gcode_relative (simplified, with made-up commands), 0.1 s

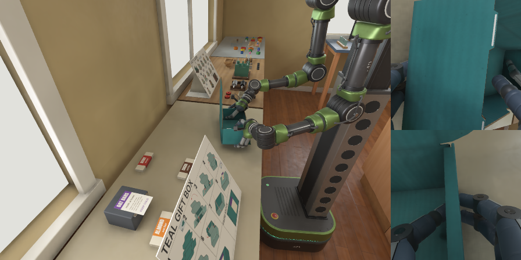R 497 -114 876, 69 2 -72, 4 -100 1, 3, tips 0 -11 144, 12 10 145, -12 9 145. L 451 135 914, 39 -55 -74, 6 -79 61, 91, tips 0 55 145, 12 -53 146, -12 -53 147. Base. Camera 558 1026 1554, 10 -82 -57, -99 -10 -3

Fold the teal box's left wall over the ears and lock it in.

T1 G91 G1 X0.0 Y0.0 Z0.0 A0.0 B0.0 C0.0 S0.0
T2 G91 G1 X-0.1 Y-7.5 Z6.8 A0.0 B0.0 C0.0 S89.7
